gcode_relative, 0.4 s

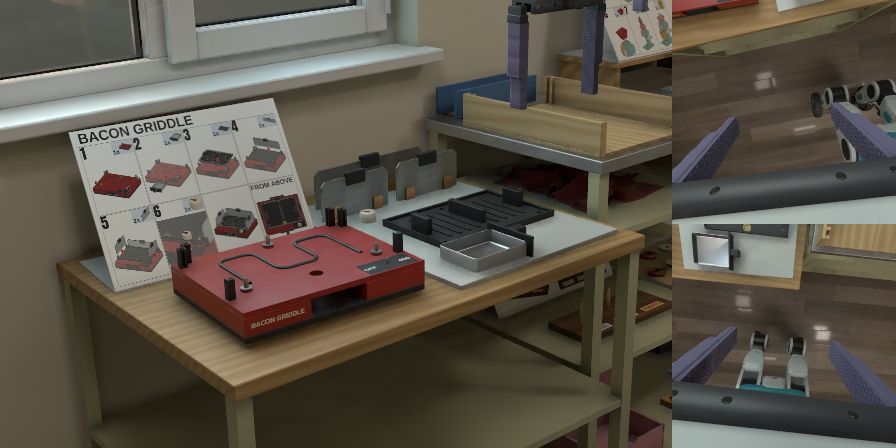R 437 10 458, 0 0 -100, 0 -100 0, 128. L 290 421 382, 0 0 -100, 0 -100 0, 128. Base. Camera -740 1464 698, 79 -51 -33, -55 -83 -4

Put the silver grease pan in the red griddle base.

T1 G91 G1 X-0.1 Y-0.4 Z-0.2
T2 G91 G1 X0.8 Y-0.2 Z-0.1
M100 (base) 79.1 -6.1 -8.7
